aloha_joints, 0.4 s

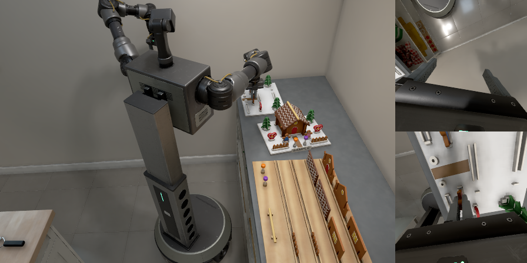R joints 85 3 -116 51 -66 12 -76, 633 -127 80, 0 0 -100, 61 -79 0, 7. L joints -31 130 24 114 -63 25 139, 440 455 333, 0 0 -100, 0 100 0, 110. Torso joints 907. Base. Camera -733 -819 1189, 56 49 -67, 59 -80 -10
[-0.544, 2.265, 0.424, 1.987, -1.108, 0.431, 2.424, 1.00, 1.490, 0.051, -2.022, 0.883, -1.158, 0.218, -1.332, 0.06, 0.907, 0.000, 0.000, 0.000]

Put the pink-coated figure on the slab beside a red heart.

[-0.544, 2.264, 0.423, 1.986, -1.108, 0.431, 2.423, 1.00, 1.483, 0.047, -2.025, 0.878, -1.152, 0.215, -1.331, 0.03, 0.907, 0.000, 0.000, 0.000]
